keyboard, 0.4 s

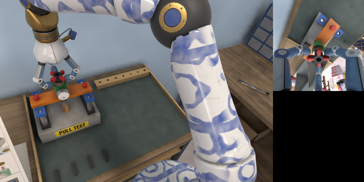R -200 437 437, 0 100 0, 54 -1 -84, 45, tips 0 -31 133, 22 13 133, -31 17 136. Base. Camera 1453, 8 73 68, 99 -11 0

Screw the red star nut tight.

> f1 e46 x8 thumb 0 3 0 index -5 -4 -1
